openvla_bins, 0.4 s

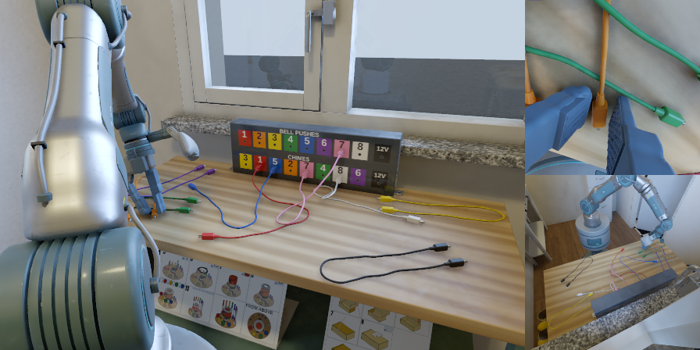R -261 84 932, 27 95 13, 96 -27 -2, 21. Base. Camera 460, -3 -91 -40

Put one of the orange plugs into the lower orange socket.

128 128 128 128 128 128 31 128 128 128
